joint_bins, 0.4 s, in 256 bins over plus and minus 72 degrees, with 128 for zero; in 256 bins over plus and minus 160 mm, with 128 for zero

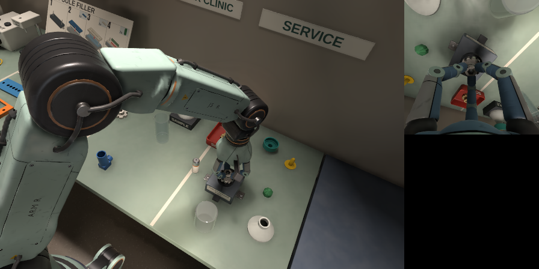R joints 21 16 97 5 56 -121, 445 -167 903, 0 0 -100, -14 99 0, 16, tips 0 -17 146, 13 7 146, -14 8 145. Torso joints 148. Base. Camera 40 -324 1526, 56 36 -75, 61 -79 8

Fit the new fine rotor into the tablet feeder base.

128 130 129 128 125 128 4 128 122 131 137 134 133 119 133 133 128 128 128 128
